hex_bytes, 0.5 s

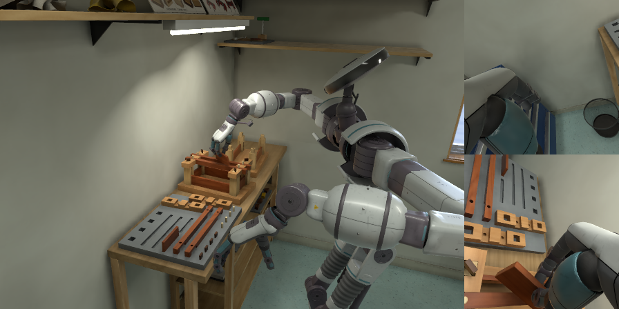R -41 674 1723, -3 96 27, -81 13 -58, 6, tips 21 44 152, 29 70 154, 6 70 154. L 52 654 810, 0 100 0, 100 0 2, 119, tips 22 14 152, 30 -130 154, 6 -130 154. Base. Camera 920, 1 37 93, 100 -2 0

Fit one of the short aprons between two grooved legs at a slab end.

53E2F99697B876146AFFF800800800800800800800800800800800800800800800000800800800800800800800800800800800800
